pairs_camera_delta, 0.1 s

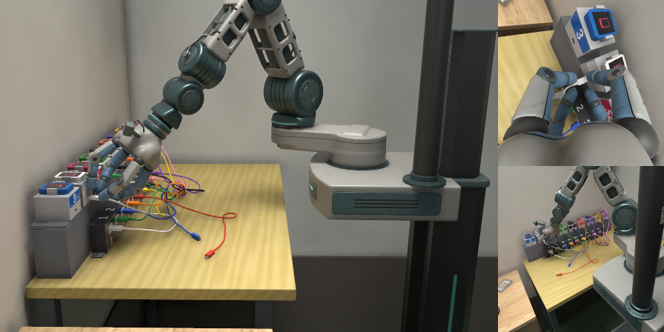R -305 51 1097, -63 77 -8, -44 -28 85, 27, tips 0 -23 157, 27 0 157, 0 23 157, -23 0 158. Base. Camera 479, 0 -96 -27

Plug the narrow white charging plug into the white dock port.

position x=+1 y=+2 z=-4 rotation rx=+8.7 ry=-0.8 rz=+1.3 grip=+1 thumb thumb_x=+0 thumb_y=+0 thumb_z=+0 index index_x=+5 index_y=+0 index_z=+2 middle middle_x=+0 middle_y=+0 middle_z=+0 ring ring_x=+0 ring_y=+0 ring_z=+0 | base forward=+0 left=+0 turn_left=+0.0
